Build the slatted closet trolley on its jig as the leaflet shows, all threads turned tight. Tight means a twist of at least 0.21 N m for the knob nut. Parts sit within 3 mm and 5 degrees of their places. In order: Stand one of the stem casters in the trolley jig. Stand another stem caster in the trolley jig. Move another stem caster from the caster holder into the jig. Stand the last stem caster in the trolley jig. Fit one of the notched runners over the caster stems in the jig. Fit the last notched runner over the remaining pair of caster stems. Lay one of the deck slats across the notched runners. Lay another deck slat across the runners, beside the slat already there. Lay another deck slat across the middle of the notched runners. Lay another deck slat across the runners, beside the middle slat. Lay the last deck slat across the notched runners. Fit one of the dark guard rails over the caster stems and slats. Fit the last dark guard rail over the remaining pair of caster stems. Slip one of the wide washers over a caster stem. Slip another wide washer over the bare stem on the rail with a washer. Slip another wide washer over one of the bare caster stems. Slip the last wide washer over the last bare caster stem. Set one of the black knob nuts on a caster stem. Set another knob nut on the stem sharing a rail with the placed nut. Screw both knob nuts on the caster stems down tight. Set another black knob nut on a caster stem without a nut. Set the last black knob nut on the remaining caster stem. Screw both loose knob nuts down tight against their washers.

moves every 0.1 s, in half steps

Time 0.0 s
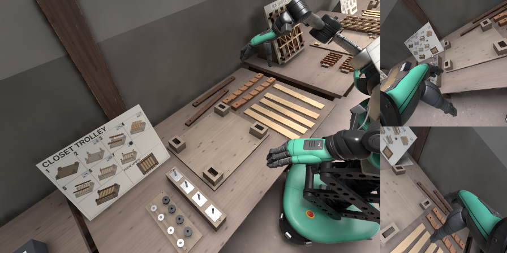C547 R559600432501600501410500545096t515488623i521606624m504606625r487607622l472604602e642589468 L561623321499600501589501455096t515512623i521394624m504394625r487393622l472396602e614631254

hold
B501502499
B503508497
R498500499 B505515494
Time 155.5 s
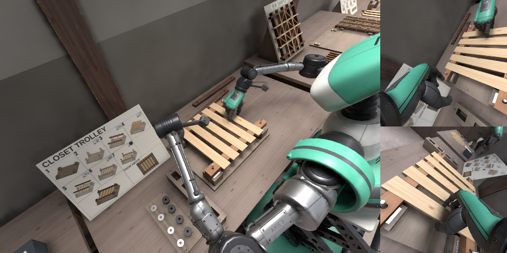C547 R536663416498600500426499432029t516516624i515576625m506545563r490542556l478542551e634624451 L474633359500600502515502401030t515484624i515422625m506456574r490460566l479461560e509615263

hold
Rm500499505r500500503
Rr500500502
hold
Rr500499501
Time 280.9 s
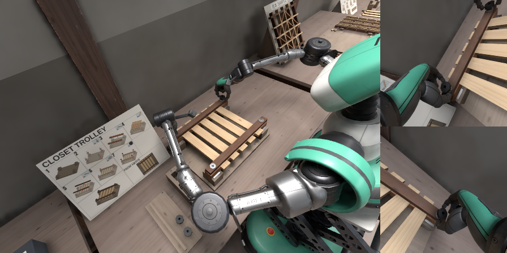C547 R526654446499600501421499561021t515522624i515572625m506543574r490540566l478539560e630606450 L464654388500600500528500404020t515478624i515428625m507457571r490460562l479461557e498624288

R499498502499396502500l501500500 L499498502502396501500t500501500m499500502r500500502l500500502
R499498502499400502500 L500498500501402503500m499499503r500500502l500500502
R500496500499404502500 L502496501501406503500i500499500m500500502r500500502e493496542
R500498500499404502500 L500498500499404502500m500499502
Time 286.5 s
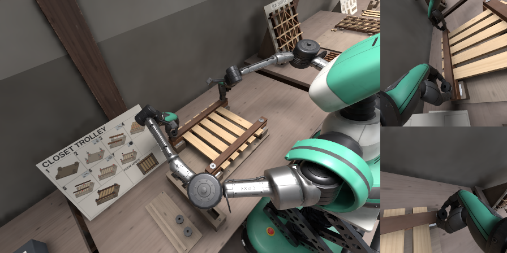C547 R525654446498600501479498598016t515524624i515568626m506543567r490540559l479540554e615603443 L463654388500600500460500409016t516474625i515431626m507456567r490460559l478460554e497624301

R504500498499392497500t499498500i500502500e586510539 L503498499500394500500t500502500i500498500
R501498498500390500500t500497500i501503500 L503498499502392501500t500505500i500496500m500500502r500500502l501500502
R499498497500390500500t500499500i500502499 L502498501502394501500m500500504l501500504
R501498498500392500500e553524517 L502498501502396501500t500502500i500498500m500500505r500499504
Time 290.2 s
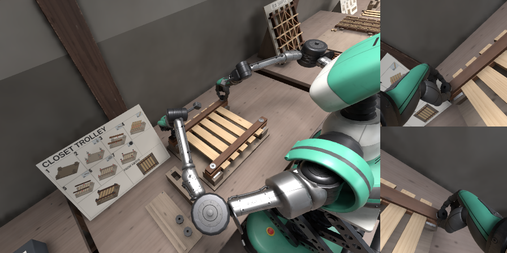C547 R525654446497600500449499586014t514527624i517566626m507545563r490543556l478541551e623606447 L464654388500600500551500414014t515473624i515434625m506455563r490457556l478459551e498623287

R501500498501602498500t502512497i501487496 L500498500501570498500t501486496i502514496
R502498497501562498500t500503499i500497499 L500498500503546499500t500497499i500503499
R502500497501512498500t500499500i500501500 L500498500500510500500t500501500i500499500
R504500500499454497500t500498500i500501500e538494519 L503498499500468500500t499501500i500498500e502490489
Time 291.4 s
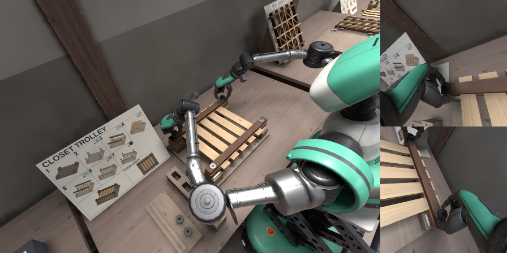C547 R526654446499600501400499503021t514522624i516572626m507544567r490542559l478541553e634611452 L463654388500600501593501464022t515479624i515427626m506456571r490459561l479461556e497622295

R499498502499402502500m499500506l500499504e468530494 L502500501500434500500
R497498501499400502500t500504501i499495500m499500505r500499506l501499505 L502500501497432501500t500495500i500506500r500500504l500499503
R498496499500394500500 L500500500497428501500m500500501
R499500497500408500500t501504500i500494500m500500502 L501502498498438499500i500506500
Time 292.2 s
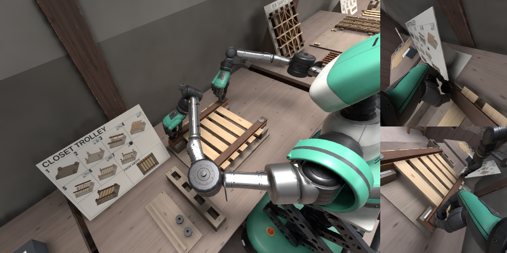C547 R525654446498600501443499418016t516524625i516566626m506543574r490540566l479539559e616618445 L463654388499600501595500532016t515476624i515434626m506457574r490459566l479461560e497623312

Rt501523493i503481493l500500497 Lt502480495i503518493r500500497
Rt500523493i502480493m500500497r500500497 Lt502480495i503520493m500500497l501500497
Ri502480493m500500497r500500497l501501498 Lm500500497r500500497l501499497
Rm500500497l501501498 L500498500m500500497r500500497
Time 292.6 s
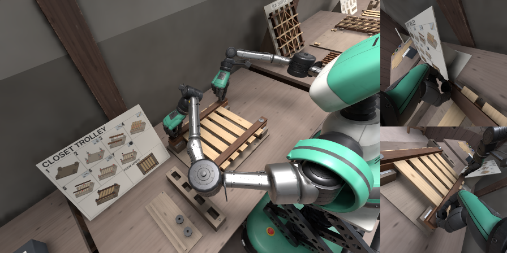C547 R525654446498600501443500418014t516526625i515566625m506544570r490540562l479539556e616618445 L464654388500600500595500531013t515473624i516434625m507456571r491459563l479461557e497623312

R500498500500504500500t501532488i505471488m500500497r500500497l500501498 L500498500500504500500t502472490i504529488m500500497l500500498
R500498500499514502500t504543480i508461480m500500497l500500498 L500498500500514500500t505461482i507539479m500500497r499500497l500500498e498492485
R500498500499526502500t503541482i507462481m500500497r499500497l500500498e529496513 L500500500500526500500i507540479m500500497l500500498
R501498498500538500500t502532487i503469486m500500497l500501498 L500498500500538500500t506460482i506540478m500500497r500499497l500499498
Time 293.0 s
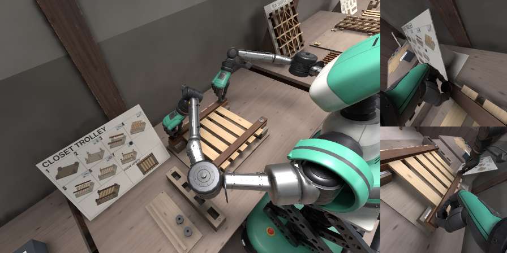C547 R525654446498600501437499422012t515527624i517565625m506544567r491540559l479540554e620618447 L464654388500600500597500525012t514472624i516435625m507456567r490459560l479460554e496622310

R500498500500546500500t503529490i504472489m500500497r500501497l500501498 L500498500500546500500m500500497l500499498
R499498502499550502500t504533487i505469486m500501498r500501498 L500498500500550500500r500499498l500499498
R499498502499550502500t504529489i504472489m500501498l500501498 L501498498501550498500
R499498502500550500500t504533486i506469486r500501499l500501499e534482509 L501498498503548499500m500499498r499499499l500499499
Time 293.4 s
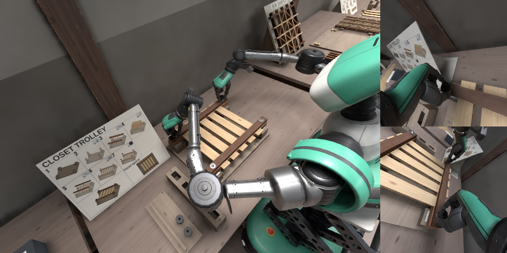C547 R525654446498600501415498447012t515527624i515565625m506544563r490541557l478541551e628617450 L464654388500600500600500491012t516472624i515435625m507456564r490458557l478459552e496622301

R500498500500550500500t504533487m500501499 L500498500502548501500
R501498498499550502500r500502499 L500498500500550500500
R502498501499550502500t506529489i503473488 L500498500500550500500
R501498503500550500500t505523493i502479493 L500498500500550500500
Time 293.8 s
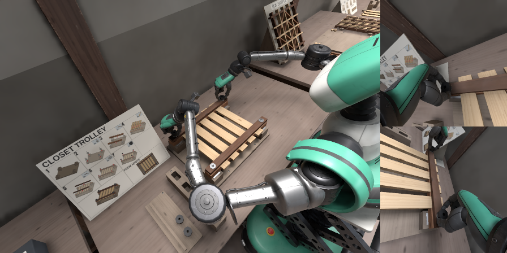C547 R525654446498600500402498481013t514527624i516565625m506545562r490543556l478542551e634613452 L463654388500600500590500456012t516472624i515435625m507455562r490458556l478458551e497622293

R501498503500550500500t504525492i504477492e510472499 L500498500501548498500e505494470
R502498501500550500500t502521494i503481494 L500498500501548498500
R502498501500550500500i503480493 L501498498502550501500
R502500501500550500500 L501498498502550501500t502461481r500499499
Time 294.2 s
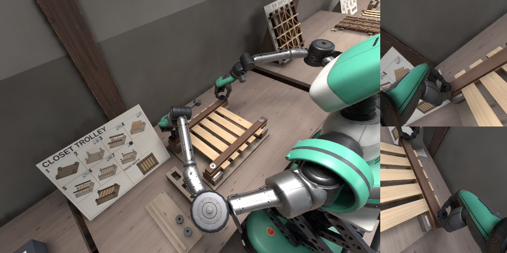C547 R525654446498600501402498522013t517527625i515566626m506545562r490543555l478542551e635608451 L463654388500600500565500424012t517472624i515435625m507455562r490458556l478458551e498622288

R502498501500550500500 L502498501501550498500
R502498501500550500500t501521493 L502498501501550498500
R502500501500550500500e479482492 L500498500500550500500
R502498501502550501500 L500498500500550500500
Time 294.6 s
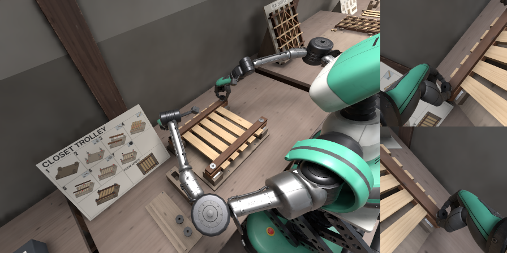C547 R525654446498600500414498551013t517527625i515566625m506545562r490543555l478542551e631605450 L463654388500600501538501407012t516472624i515434625m507455562r490457556l478458551e498622287

R503498499500550500500 L502498501500550500500
R503498499500550500500t501525492i505475491 L502498501500550500500
R503498499500550500500t501528490i505471488 L502498501500550500500
R504498500500550500500e463488484 L503498499500550500500
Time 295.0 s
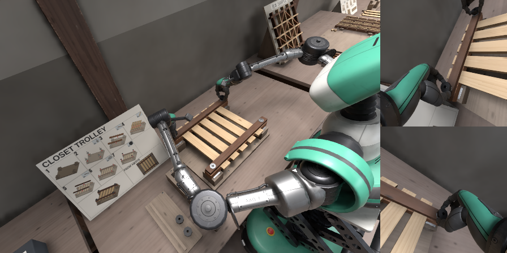C547 R526654446498600501442498582012t516528624i519566626m506545562r490543555l478542551e624603447 L463654388500600500498500400012t517472624i515435625m507455562r490457556l478458551e498624292

R502498501500550500500t501521493i500477491 L503498499500550500500
R500498500500548500500t504526491i497474489 L502498501500550500500e496498540
R501498498500548500500t507526491 L502498501500550500500
R503498499500548500500t508522493i497478492 L503498499500550500500
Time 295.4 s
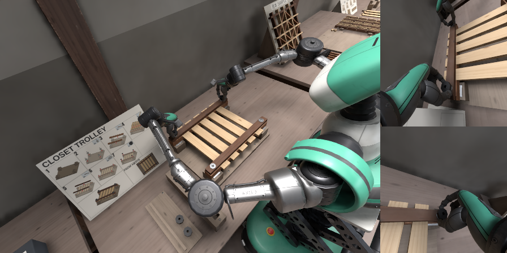C547 R525654446498600501471498596011t512528624i523564626m506545562r490543555l478542551e616602443 L463654388500600501467501406012t519472624i515434625m507455562r490457556l478458551e497624300

R501496498500540500500t509522493i494478491 L503498499500542500500t498462482i508541478
R501496498500522500500t510520494i494480492
Rt507525492i502476491 L506498499497508501500
Rt503525492i504477492
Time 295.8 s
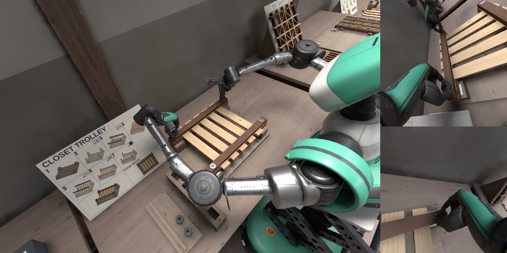C547 R525654446498600501494499600013t520527625i515565625m506545562r490543555l478542551e612603441 L463654388500600501446500416012t520472624i515434625m507455562r490457556l478458551e496624305

L503498499500502500500t495461481
Rt500524492i503477491
Rt499521493i503478492
Rt500527489i505472488 L503498499500496500500t496477492i504525491
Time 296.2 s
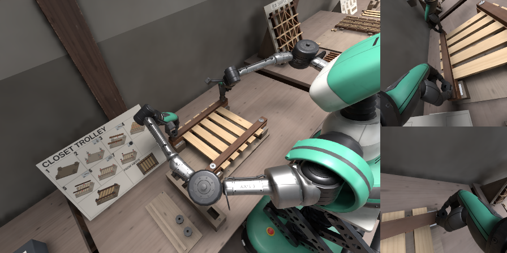C547 R525654446498600501493499600012t519528625i515566626m506545562r490543555l478542551e612603441 L463654388500600501446501416012t520472624i515434625m507455562r490457556l478458551e497624305

Rt500527490 L503498499500488500500t500498500i501503500
Rt499519494i503480493 L503498499500480500500t500501500i500499500
Rt500521493i499478491 L503500499500478500500t501501500i500498500
Rt502519494i498480493 L501500498500482500500t501501499i500498499
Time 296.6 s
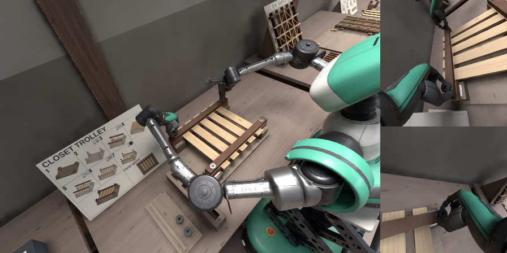C547 R525654446498600501493499600012t517528624i519565626m506545562r490543555l478542551e611602441 L463654389500600501456501410016t519474624i515433626m507455562r490457556l478458551e497624301

Rt503523492i502476491 L501498498500490500500t501501500i500498500
Rt503528490i503472489 Lt499506500i500493500m500501504r500501502l500501501
Rt503531487i504468485 Lt497505500i500494500m500502507r500502506l501503503
Rt502525491i500474489 Lt496504500i500497500m500501509r500501505l500501503
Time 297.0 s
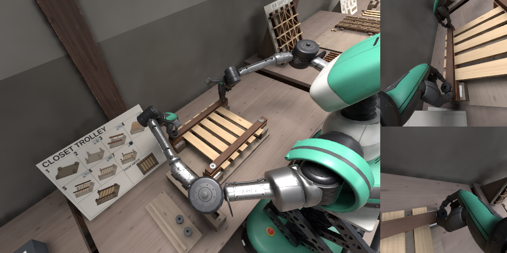C547 R526654446498600501493499600011t518528624i521565626m506545562r490543555l478542551e612603441 L463654388500600501461501408022t519479624i515427625m507457566r490458558l478459552e497624300

R500498500500502500500t501514496i498484494 Lr500501503l501502505
R503498499500506500500t500501500i502498500 Lt498500500m500499505r500502504
R506498499500486500500t500499500i504501501e513490506 Ll501501504
R503498499500440500500t500499500i502502500 Ll500500502
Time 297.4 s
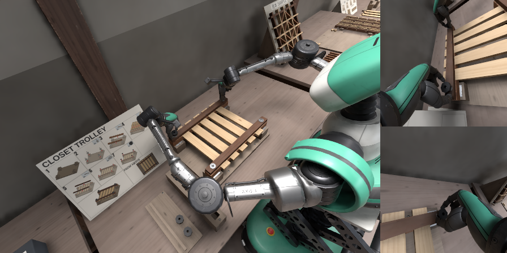C547 R525654446497600501491499600014t519527625i519567626m506545562r490543555l478542551e612602441 L463654388500600501461501408024t516480624i515427625m507456573r490461563l479461557e497624300

R502500501499404497500t499499500i501501500 Lt499500500r500500502l500500502
R503500499501390498500t498498500i501502500e588514540
R503500499500390500500t497495500i500505500m500499504r500499502l500499501 Lr500499501
R501500498500390500500t497495499i498505499m500498507r500498506l501498505e570522524 Lr500499501
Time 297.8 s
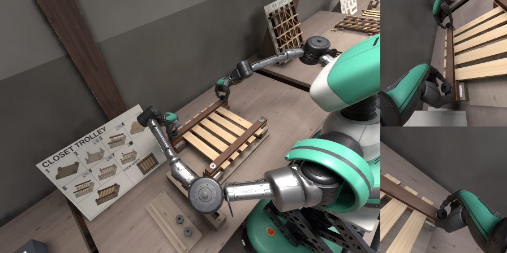C547 R526654446499600501426499567018t518524625i520569626m506545563r490543556l478542551e628604449 L464654388500600501461501408024t515480624i515427625m507456574r490460565l478461559e497625300

R500498500500394500500t498497499i497503499m500499508r500498505l500498504
R500498500499400502500t498499500i496500500m500499507r499500505l501498506
R499498502499404502500m500500505r500499505
R499500502499404502500i498500500m500500504r500499505l501499504
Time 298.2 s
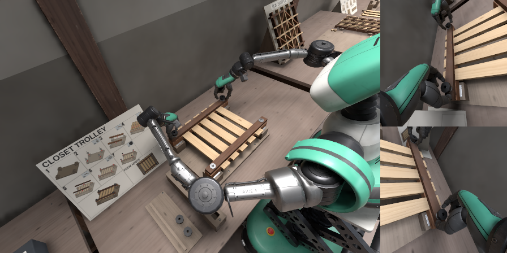C547 R526654446499600501400499500022t515521624i516572626m506543572r490541562l479539557e634610451 L463654388500600501461501408024t515480624i515427625m507456574r490460566l478461559e497624300

R499500502500404500500t500501500i500499500
R500500500500400500500t500506500i500494500e443528486
R500498500500394500500
R499498497499414502500t500505500i500494500
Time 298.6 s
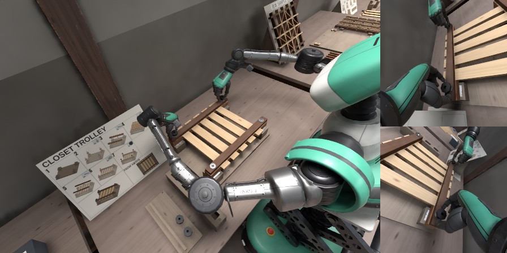C547 R526654446498600502425500433017t515524625i515569626m506543574r490540566l479539559e623616448 L463654388500600501461501408024t515480624i515427625m507456574r490460566l478461559e497624300

R499500497497454501500t500501499i500497499
R500500500500484500500t500519495i502482495m500500498r500500499l500501499
Rt502534487i505469486m500500497r500500497l500500498
Rt504543480i508461479l501500497
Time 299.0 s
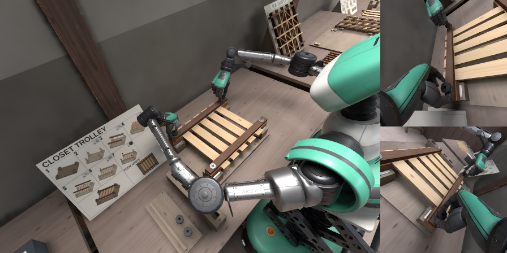C547 R526654446497600500441499419014t516525624i516564625m506544573r490540565l479539558e617617446 L463654388500600501461501408024t515480624i515427625m507456574r490460566l478461559e497624300

Ri507462480m500500497r500500497l501500497
Rt504542481i507462480m500500497r500500497
R498498499501506498500m500500497r500500497l500500498
R498498499500516500500m500500497r500500497l500500498
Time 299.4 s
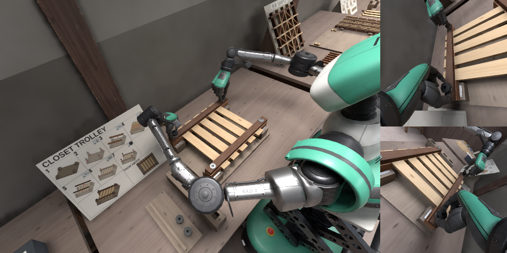C547 R526654446498600501440499420013t516526624i516564625m507544569r490540561l479539555e618617446 L463654388500600501461501408024t515480624i515427625m507456574r490460566l478461559e497624300

R498498499500528500500
R498498499500542500500m500500497r500501497l500501498e539492517
R497498501500548500500
R498498503499550502500m500500497l500501498
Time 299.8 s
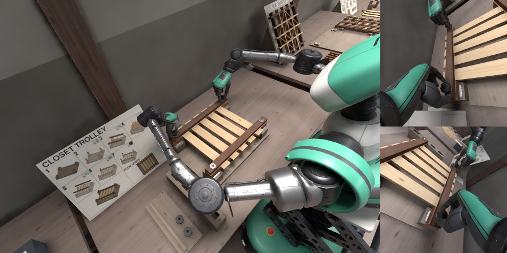C547 R526654446498600501424499435011t518527624i516563625m507544566r491540558l479540553e625616449 L464654388500600501461501408024t515480624i515427625m507456574r490460566l478461559e497625300

R498498503501552503500
R499498502502552501500t502540481m500501498r499501499l500501499e537480509
R501498503500550500500
R500498504499550502500
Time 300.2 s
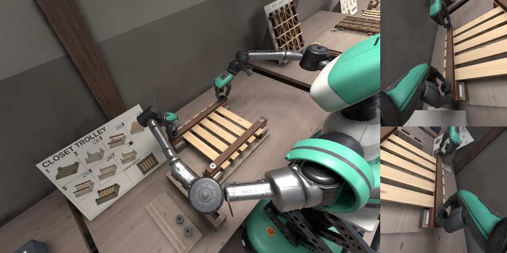C547 R526654445498600501406499466011t517528624i516563625m507544564r490541557l478541551e632613451 L463654388500600501461501408024t515480624i515427625m507456574r490460566l478461559e497624300

R500498504501552503500r500501499l500501499
R500498504502552501500e513472501
R500498507502552501500 Le499494497
R502498508500552500500
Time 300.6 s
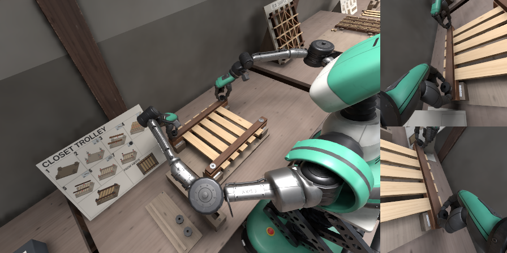C547 R525654445498600500400498506011t513528624i516563625m507545563r490542556l478542551e635608451 L463654388500600500461500408024t515480624i515427625m507456574r490460566l478461559e497624300

R502498508500552500500
R502500508502552501500t509539481i506463479r500501500
R504498509502552501500 L502500501
R504498509502552501500
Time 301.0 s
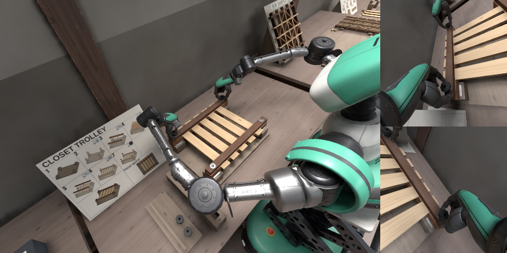C547 R525654445497600500408498540010t511528623i518563625m507545563r490543556l478542551e633605450 L463654388500600501461501408024t515480624i515427625m507456574r490460566l478461559e497624300

R506498509500554500500t512539482e477480491
R506498509500554500500
R506498509503544499500
R508498510503532499500t514539481i505464480
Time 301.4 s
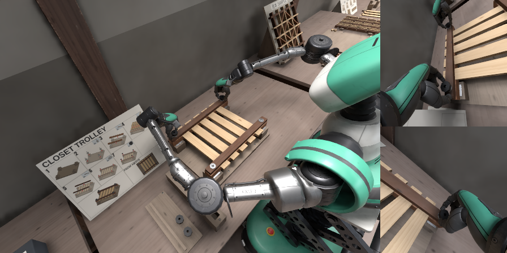C547 R525654445497600500425498566010t510529623i518563625m507545563r490543556l478542551e628602448 L463654388500600501461501408024t515480624i515427625m507456574r490460566l478461559e497624300

R508498510501524498500
R509498508500520500500
R509498508500520500500
R511498509501520498500
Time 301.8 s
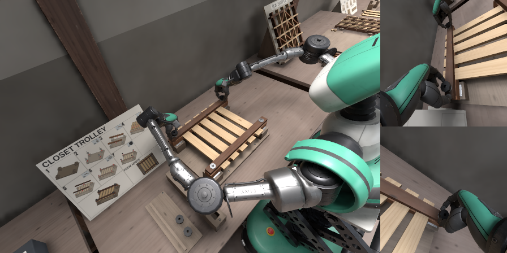C547 R524654445497600500435498576010t512529623i518563625m507545563r490543556l478542551e625602447 L463654388500600501461501408024t515480624i515427625m507456574r490460566l478461559e497624300

R504498500500496500500t514539481
hold
hold
hold
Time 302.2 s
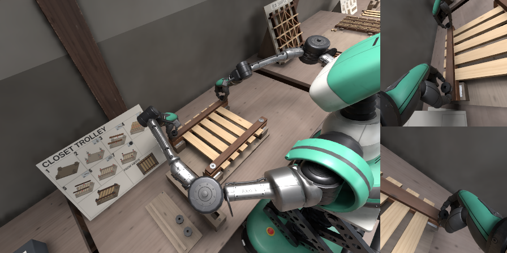C547 R524654445497600500434498575010t513529623i517563625m507545563r490543556l478542551e626602448 L463654389500600501461501408024t515480624i515427625m507456574r490460566l478461559e497624300

hold
R509498508503494499500t510529489i503473488
R513500513503484499500t503509498i500492498
R513500513501480498500t499500500i500501500
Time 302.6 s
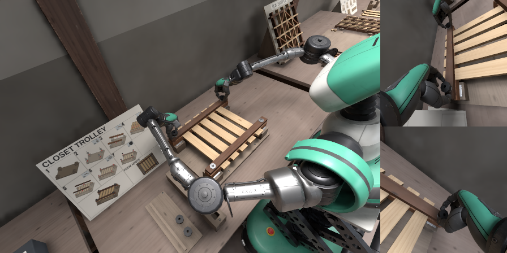C547 R525654445497600501429497571011t516528624i519563625m507545563r490543556l478542551e627603448 L463654388500600501461501408024t515480624i515427625m507456574r490460566l478461559e497624300

R511500509501480498500t497499500i499501500
Rt497498499i499501499
Rt498498499i499500499
R504500505500500500500t499494499i499504499m500499502r500499502l500499501
